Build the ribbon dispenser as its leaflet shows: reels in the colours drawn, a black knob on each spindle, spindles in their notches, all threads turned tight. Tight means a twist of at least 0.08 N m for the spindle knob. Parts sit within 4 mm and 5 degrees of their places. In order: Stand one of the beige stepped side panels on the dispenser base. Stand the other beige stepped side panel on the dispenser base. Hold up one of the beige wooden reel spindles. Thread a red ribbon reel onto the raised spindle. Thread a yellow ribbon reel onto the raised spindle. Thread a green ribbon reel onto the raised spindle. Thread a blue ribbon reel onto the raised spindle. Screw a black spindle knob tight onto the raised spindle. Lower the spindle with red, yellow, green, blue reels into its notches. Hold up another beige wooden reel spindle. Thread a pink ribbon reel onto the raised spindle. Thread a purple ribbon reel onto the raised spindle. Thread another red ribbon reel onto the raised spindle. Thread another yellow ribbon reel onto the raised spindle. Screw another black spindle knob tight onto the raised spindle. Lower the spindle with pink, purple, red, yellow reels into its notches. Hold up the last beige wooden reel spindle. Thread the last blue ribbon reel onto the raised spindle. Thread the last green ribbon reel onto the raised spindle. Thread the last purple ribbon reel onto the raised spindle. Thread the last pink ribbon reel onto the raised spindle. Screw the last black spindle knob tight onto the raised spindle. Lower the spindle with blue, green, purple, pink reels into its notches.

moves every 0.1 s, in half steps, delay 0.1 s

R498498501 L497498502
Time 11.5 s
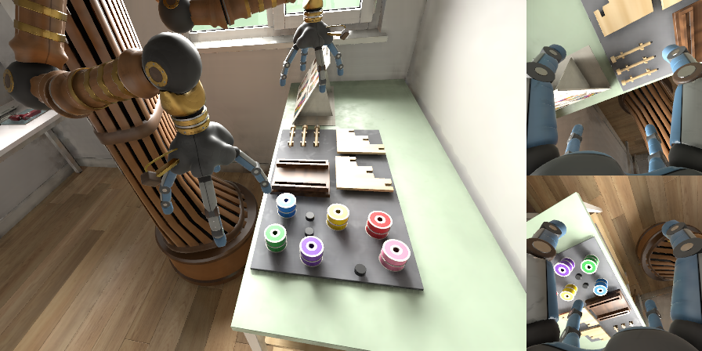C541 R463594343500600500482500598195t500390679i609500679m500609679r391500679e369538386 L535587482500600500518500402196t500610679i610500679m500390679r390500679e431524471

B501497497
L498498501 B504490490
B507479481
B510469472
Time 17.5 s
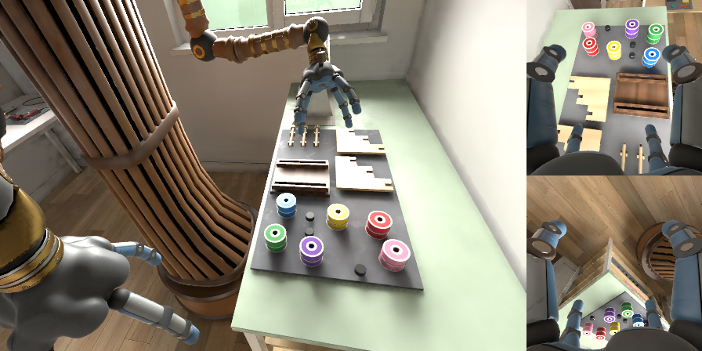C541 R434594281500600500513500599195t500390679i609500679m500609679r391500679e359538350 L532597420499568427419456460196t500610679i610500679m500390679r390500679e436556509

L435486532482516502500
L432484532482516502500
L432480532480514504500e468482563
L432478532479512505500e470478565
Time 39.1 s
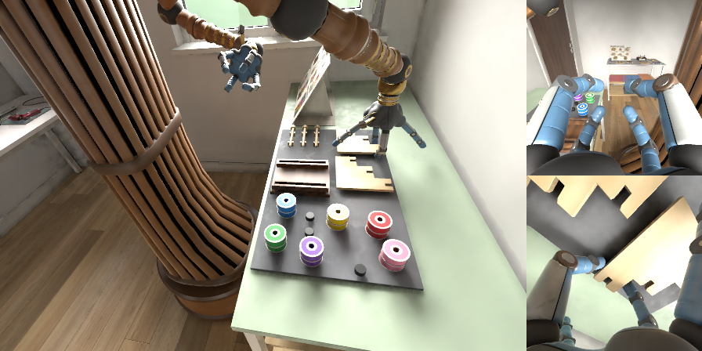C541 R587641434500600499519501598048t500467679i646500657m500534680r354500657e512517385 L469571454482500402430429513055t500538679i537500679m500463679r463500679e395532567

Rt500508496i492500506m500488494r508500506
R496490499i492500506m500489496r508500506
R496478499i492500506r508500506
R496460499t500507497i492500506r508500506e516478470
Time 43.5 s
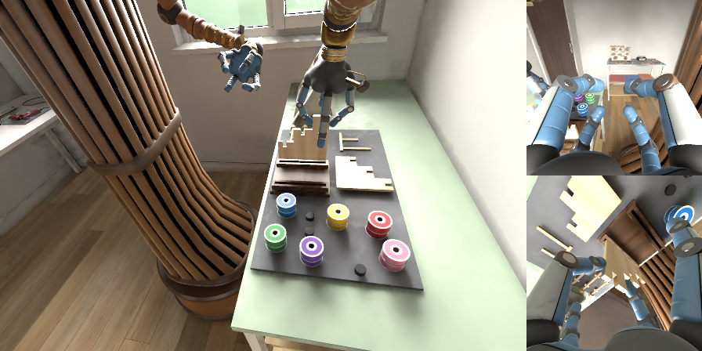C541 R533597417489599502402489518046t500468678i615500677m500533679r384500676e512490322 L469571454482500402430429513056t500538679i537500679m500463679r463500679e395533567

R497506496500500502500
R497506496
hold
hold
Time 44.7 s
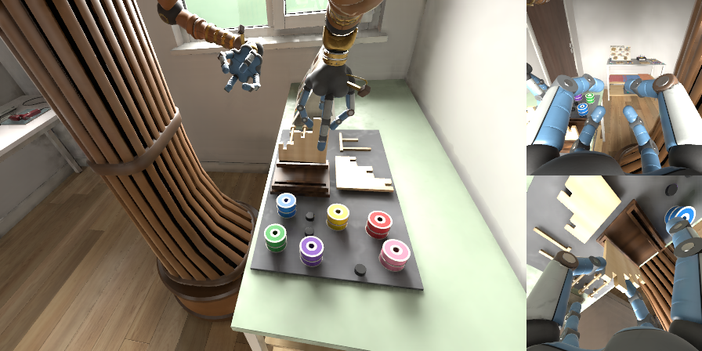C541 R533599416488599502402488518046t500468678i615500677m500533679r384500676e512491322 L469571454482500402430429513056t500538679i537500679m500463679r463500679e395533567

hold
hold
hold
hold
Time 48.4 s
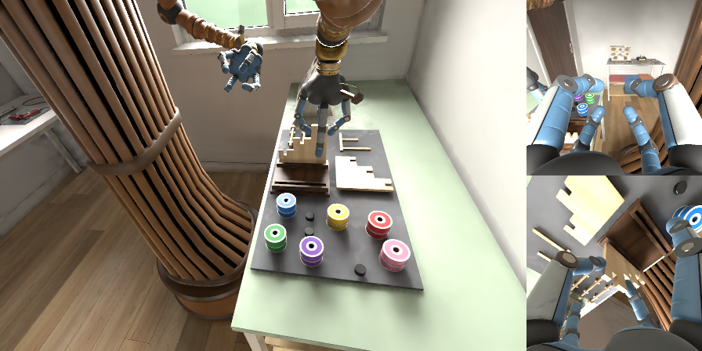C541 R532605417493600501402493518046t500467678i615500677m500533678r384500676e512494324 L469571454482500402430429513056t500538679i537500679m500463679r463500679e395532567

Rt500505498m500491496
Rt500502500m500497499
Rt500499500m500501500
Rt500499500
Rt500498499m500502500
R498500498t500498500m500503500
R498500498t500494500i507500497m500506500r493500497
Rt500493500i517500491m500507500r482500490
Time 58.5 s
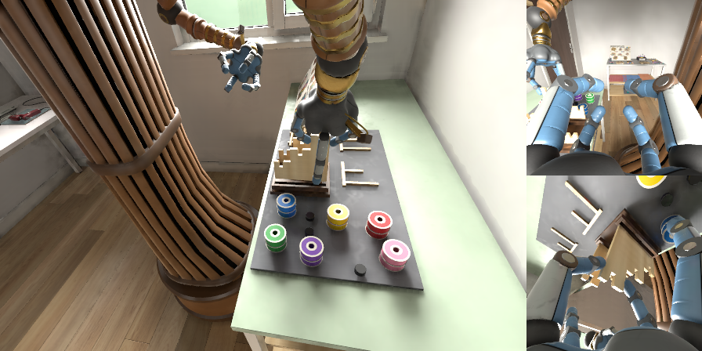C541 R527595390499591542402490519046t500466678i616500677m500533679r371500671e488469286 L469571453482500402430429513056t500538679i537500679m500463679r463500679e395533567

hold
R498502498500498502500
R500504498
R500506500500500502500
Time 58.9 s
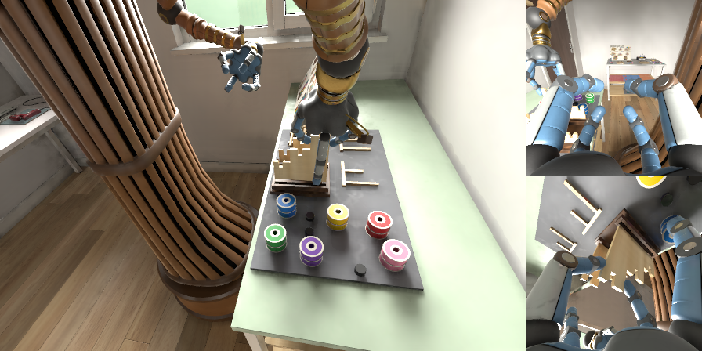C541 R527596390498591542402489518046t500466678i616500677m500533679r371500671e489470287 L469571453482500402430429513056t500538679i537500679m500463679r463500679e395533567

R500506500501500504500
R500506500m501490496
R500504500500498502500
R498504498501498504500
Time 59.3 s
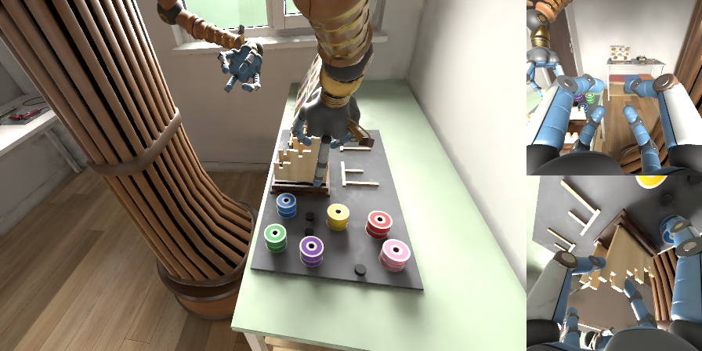C541 R527598390495591542402487517046t500467678i616500677m501533679r371500671e489471287 L469571453482500402430429513056t500538679i537500679m500463679r463500679e395533567

R500504498
hold
R498500500
hold
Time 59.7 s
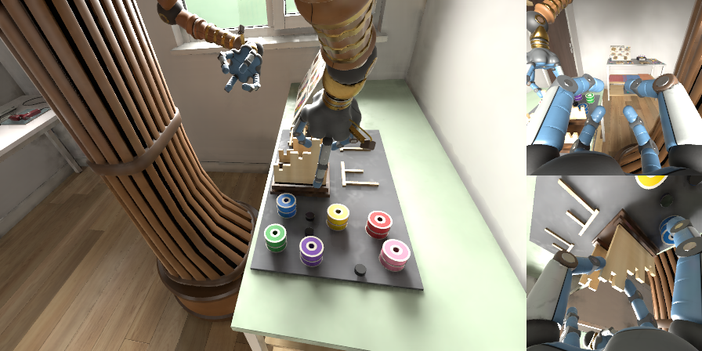C541 R527598389494591542403486517046t500467678i616500677m501533679r371500671e489472288 L469571453482500402430429513056t500538679i537500679m500463679r463500679e395533567

hold
R498500500500500502500
R498500500500502502500m498490496
R498500500
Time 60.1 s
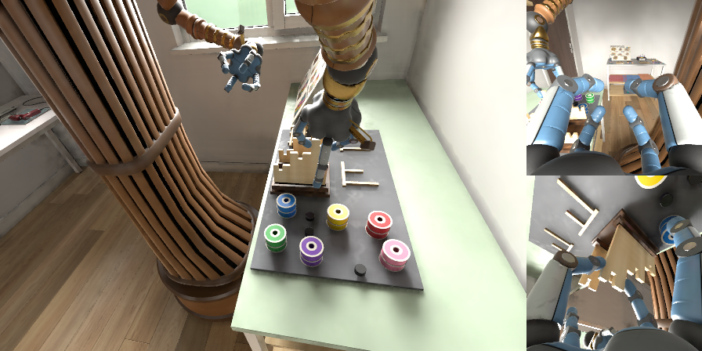C541 R527599389493590542403485518046t500467678i616500677m501533679r371500671e489473288 L469571453482500402430429513056t500538679i537500679m500463679r463500679e395533567

R498502500500502502500
R498504500
R500504500
R500504498
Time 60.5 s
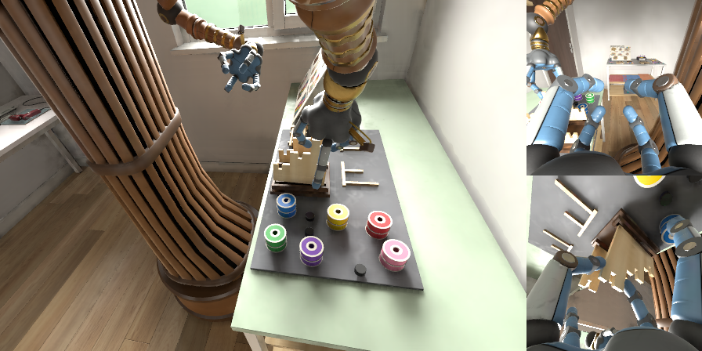C541 R528600390493590542403484518046t500467678i616500677m500533679r371500671e489474288 L469571453482500402430429513056t500538679i537500679m500463679r463500679e395533567

R500506498e504498503
Re504498503
hold
hold
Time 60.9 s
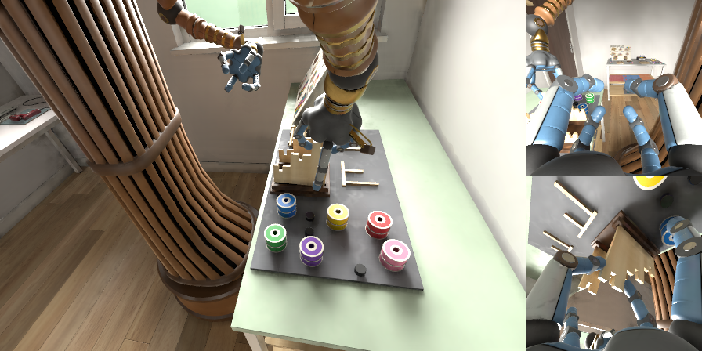C541 R528601389493590542403484518046t500466678i616500677m500533679r371500671e490474288 L469571453482500402430429513056t500538679i537500679m500463679r463500679e395533567

hold
R500500500500500498500
R504502499500498498500
R502506500500498498500
R496508501499500496500
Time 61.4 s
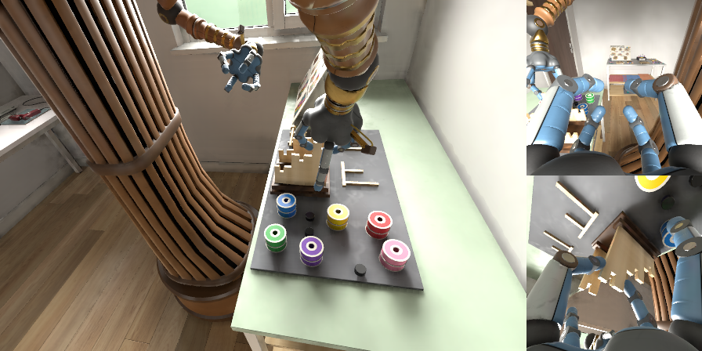C541 R529602389494590542403485517046t500466678i616500677m500533679r371500671e490475289 L469571453482500402430429513056t500538679i537500679m500463679r463500679e395533567

R490510501499500494500e494512497
R486510502499500494500e487520494
R486508502499502494500e483522490
R488506502499502494500e483520490
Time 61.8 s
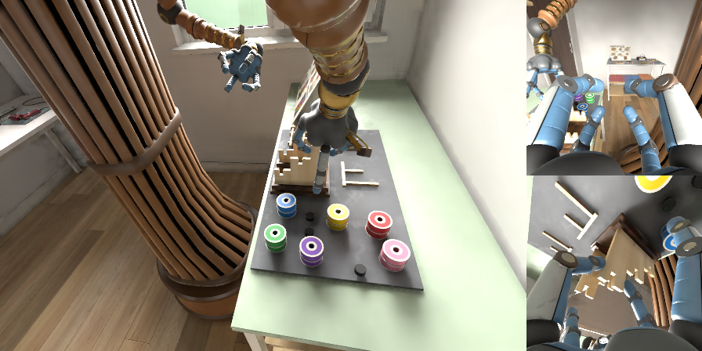C541 R527604390497591542402489518046t500466678i616500677m500533679r371500671e487478287 L469571453482500402430429513056t500538679i537500679m500463679r463500679e395532567

R492504501499500496500e489516495
Re496508499
hold
Rt500508497m501490496
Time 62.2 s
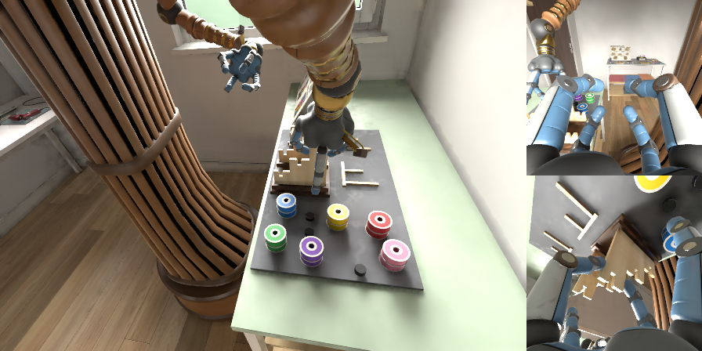C541 R526605390499591541402491518046t500466678i616500677m500532678r371500671e486480286 L469571453482500402430429513056t500538679i537500679m500463679r463500679e395533567

Rt500506498m501493497
Rt500502499m500497499
Rt500499500m500501500
Rt500499500m500501500
Rt500498500m500502500
Rt500498500m500502500
Rt500494500i507500497m500507500r496500497
Rt500489500i518500490m500512500r491500493
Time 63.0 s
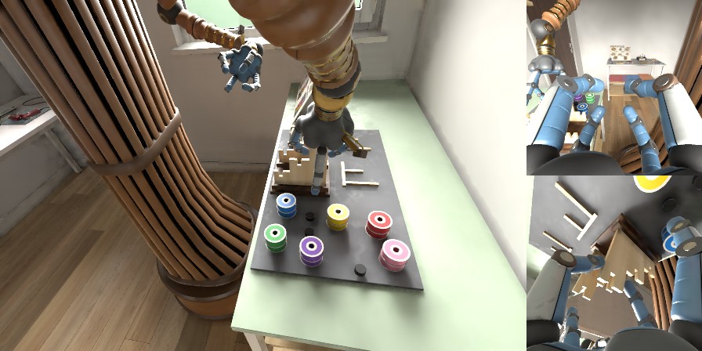C541 R526605390499591541402491518052t500463679i616500677m500535679r371500671e486480286 L469571453482500402430429513056t500538679i537500679m500463679r463500679e395533567

Rt500488500i520500489m500514500r491500493
Ri520500487m500510500r489500491
Ri513500491r491500492
Ri509500493r493500494
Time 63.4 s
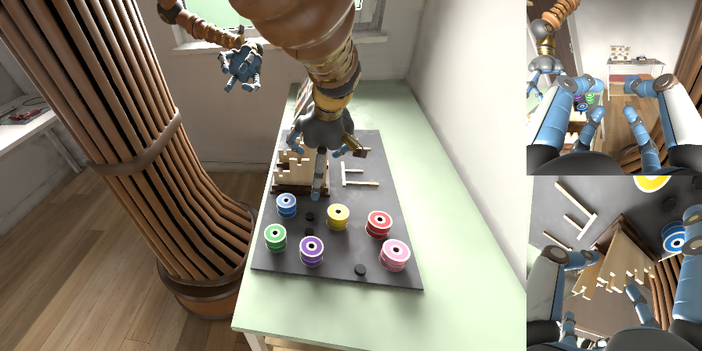C541 R526605390499591541402491518078t500451679i639500664m500549679r360500663e486480286 L469571453482500402430429513056t500538679i537500679m500463679r463500679e395533567

R498496498i505500496
R499482492r498500498
R498466488496500499500r499500499
R497454490484500500500i501500499
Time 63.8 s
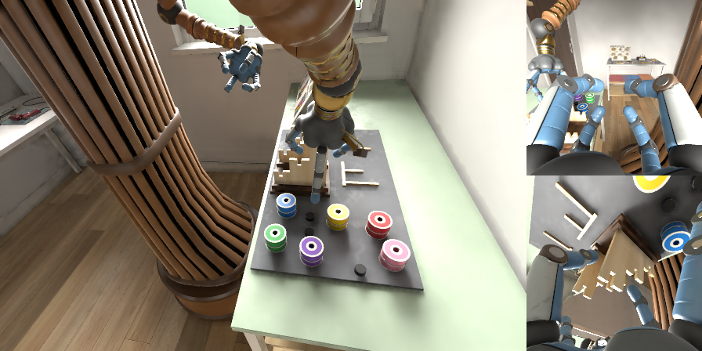C541 R526602388499591541402491518080t500450679i645500659m500550679r355500658e485477285 L469571453482500402430429513056t500538679i537500679m500463679r463500679e395533567

R496450499472498500500
R497456510462498499500
R498468518458500499500e587446579
R498476518460500499500i502500498
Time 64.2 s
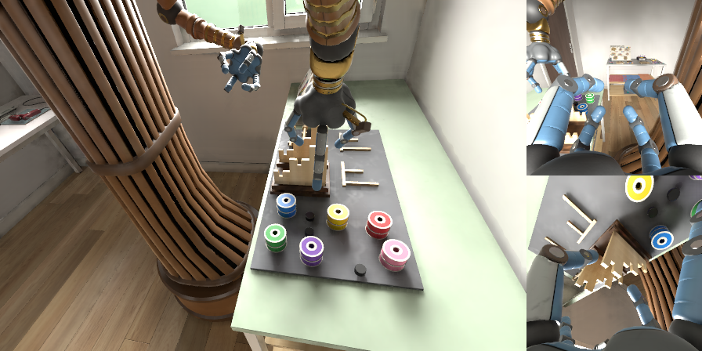C541 R526593388500598520402496519080t500450679i644500659m500550679r354500657e499464296 L469571453482500402430429513056t500538679i537500679m500463679r463500679e395533567

R498480514467500498500
R497488508480500499500
R496496503
Ri503500497
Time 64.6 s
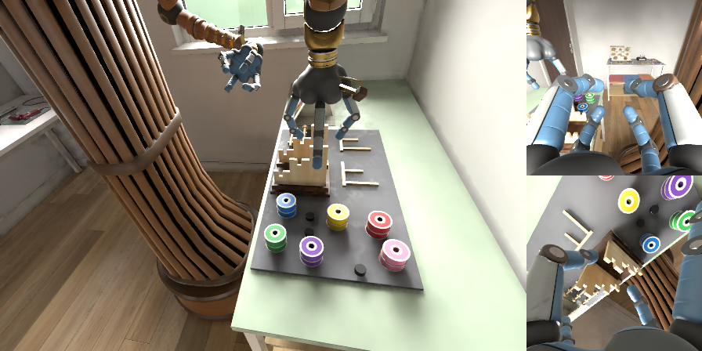C541 R526590390501600500402501520080t500450679i644500660m500550679r354500657e507460306 L469571454482500402430429513056t500538679i537500679m500463679r463500679e395533567

hold
hold
Rt500491503i498500501m500509502r505500504
Rt500475505i487500509m500528505r516500512
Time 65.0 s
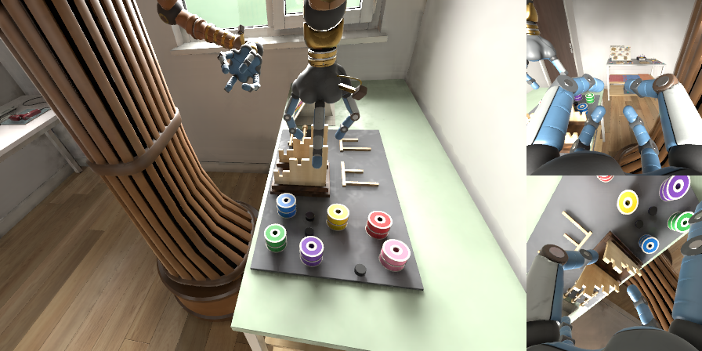C541 R526590390501600500402501520080t500450679i644500660m500550679r354500657e508460306 L469571453482500402430429513056t500538679i537500679m500463679r463500679e395533567

Rt500456503i480500513m500547503r528500518
Rt500452498i477500513m500549498r530500517
Rt500468496i486500506m500534495r522500511
Rt500483496
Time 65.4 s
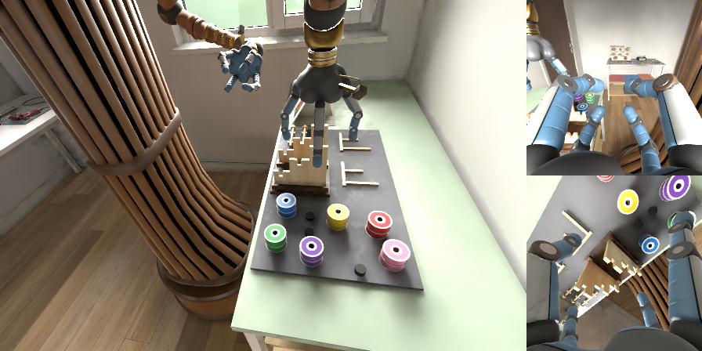C541 R526590390501600500402501520179t500400682i616500679m500599682r383500676e508460306 L469571454482500402430429513056t500538679i537500679m500463679r463500679e395533567

Rt500492498i499500498
Ri497500499
Rt500499499
R494498515500506500500t500511500i493500501m500496500r505500500
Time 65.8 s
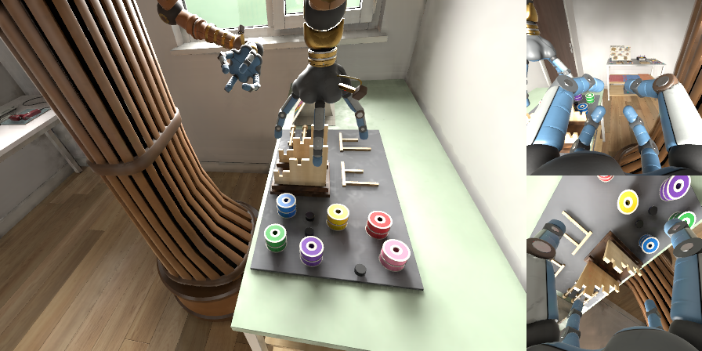C541 R526590390501600500402501520195t500388679i611500678m500609679r390500679e508460306 L469571454482500402430429513056t500538679i537500679m500463679r463500679e395533567

R488498546500518500500t500514500i489500500m500490500r511500500
R484500579500530500500t500512500i488500500m500489500r512500500
R481504601500538500500t500507500i489500500m500489500r511500500e539548570
R479506614500538500500t500505500i488500500m500490500r511500500e541554583
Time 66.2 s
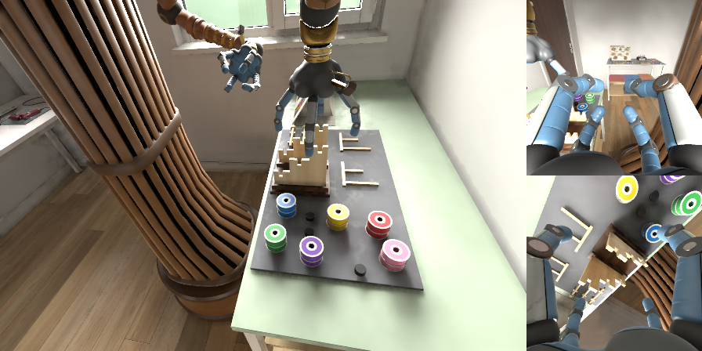C541 R524590402500600500407500536176t500403679i598500679m500598679r402500679e514468316 L469571453482500402430429513056t500538679i537500679m500463679r463500679e395533567

R477510616500534500500t500504500i488500500m500489500r511500500e538558592
R477514614500530500500t500505500i489500500m500489500r511500500e534554594
R478516612502528498500t500507500i488500500m500489500r511500500e529550597
R478516612502528498500t500508500i488500500m500489500r511500500
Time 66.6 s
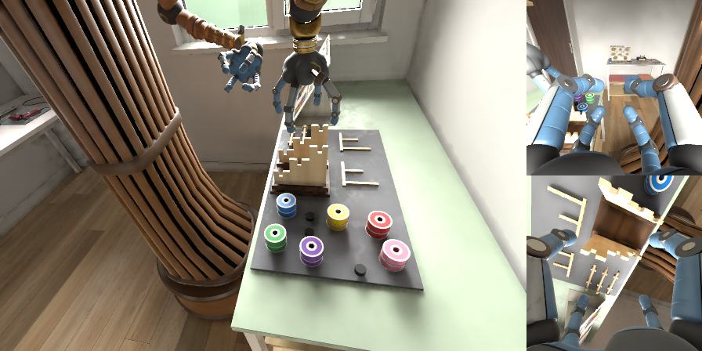C541 R519593428500600499419500559156t500409679i584500679m500585679r415500679e521480337 L469571454482500402430429513056t500538679i537500679m500463679r463500679e395533567

R478518610502526500500t500508500i488500500m500489500r511500500
R477526604502524500500t500508500i488500500m500489500r511500500
R479542589502522498500t500509500i488500500m500489500r512500500e501548589
R483558573502518498500t500509500i488500500m500488500r512500500
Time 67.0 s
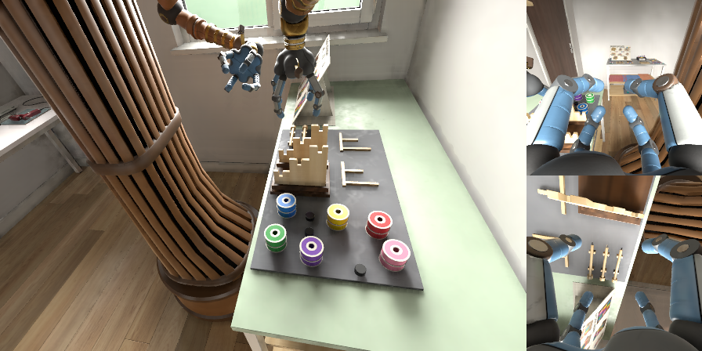C541 R515598452500600499433500574133t500420679i570500679m500572679r428500679e523491358 L469571454482500402430429513056t500538679i537500679m500463679r463500679e395533567

R489570552502514498500t500509500i488500500m500488500r512500500
R492576535502510500500t500510500i488500500m500488500r512500500
R495578523502506500500t500511500i488500500m500487500r512500500e481550537
R494576517502504498500t500512500i488500500m500487500r513500500e482544533
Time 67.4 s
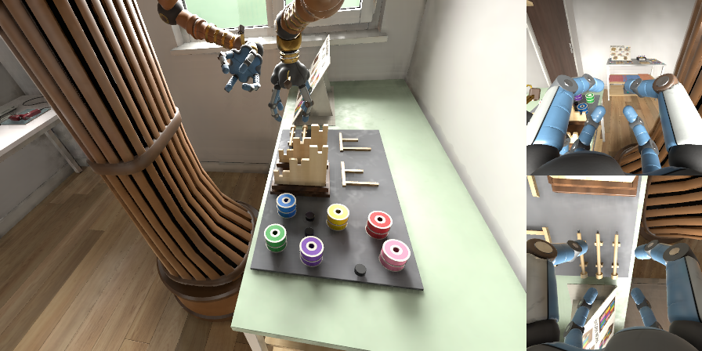C541 R513614463499600499441501581107t500432679i556500679m500558679r443500679e520503370 L469571454482500402430429513056t500538679i537500679m500463679r463500679e395533567

R496566515502504498500t500512500i488500500m500487500r513500500e483538526
R497548508502504498500t500512500i488500500m500487500r513500500
R498522502t500513500i487500500m500487500r513500500
Rt500513500i487500500m500486500r513500500
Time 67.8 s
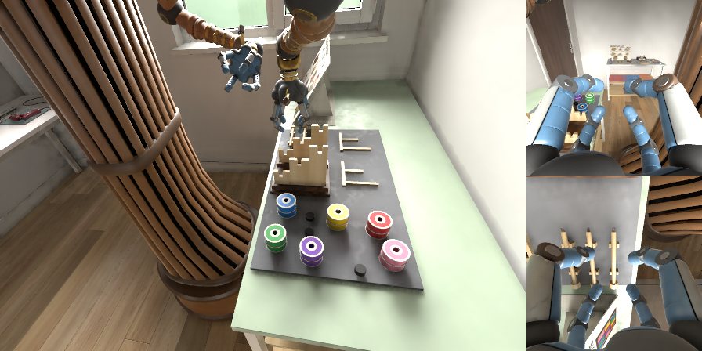C541 R512627466500600499444501583076t500447679i541500679m500543680r458500679e517510374 L469571454482500402430429513056t500538679i537500679m500463679r463500679e395533567

Rt500513499i487500499m500486499r513500499
Rt500513499i494500499m500493499r507500499
Rt500512500i494500500m500493500r506500500
Rt500511500m500496500r504500500
